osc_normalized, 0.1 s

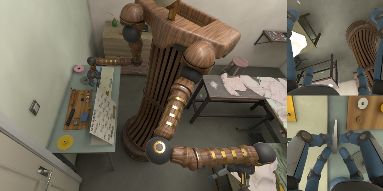R 248 -586 72, 9 8 -99, 10 -99 -7, 33, tips 0 -25 178, 26 1 178, 1 27 178, -25 -1 178. L 218 690 471, 0 0 -100, 94 -34 0, 195, tips 0 110 179, 110 0 179, 0 -110 179, -110 0 179. Base. Camera 734 451 1339, -48 -38 -79, -71 70 10

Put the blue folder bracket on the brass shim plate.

[0.083, 0.058, 0.082, 0.015, 0.005, -0.014, 0.40, 0.000, -0.036, 0.003, 0.035, -0.004, 0.004, -0.003, 0.036, 0.004, -0.038, 0.001, -0.001, 0.000, 0.000, 0.000, 0.000, 0.000, 0.000, -1.00, 0.000, 0.000, 0.000, 0.000, 0.000, 0.000, 0.000, 0.000, 0.000, 0.000, 0.000, 0.000, 0.000, 0.000, 0.000]
